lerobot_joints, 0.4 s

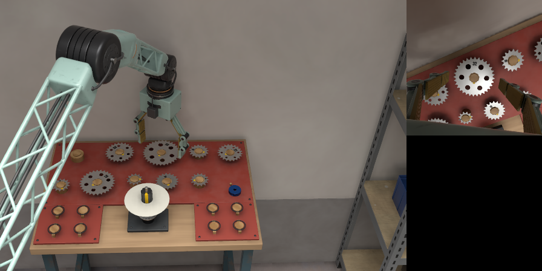R joints 23 60 70 0 51 8, 922 -377 52, -2 1 -100, -51 -86 0, 152. Torso joints 156. Base. Camera -513 -428 1343, 76 -5 -65, -4 -100 3
{"j1.pos": 22.9, "j2.pos": 60.3, "j3.pos": 69.6, "j4.pos": -0.1, "j5.pos": 51.4, "j6.pos": 7.5, "grip.pos": 86, "t1.pos": 155.9, "forward.pos": 0.0, "left.pos": 0.0, "turn_left.pos": 0.0}

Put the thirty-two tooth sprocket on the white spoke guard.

{"j1.pos": 22.9, "j2.pos": 60.2, "j3.pos": 71.1, "j4.pos": 0.0, "j5.pos": 48.7, "j6.pos": 7.5, "grip.pos": 86, "t1.pos": 156.0, "forward.pos": 0.0, "left.pos": 0.0, "turn_left.pos": 0.0}
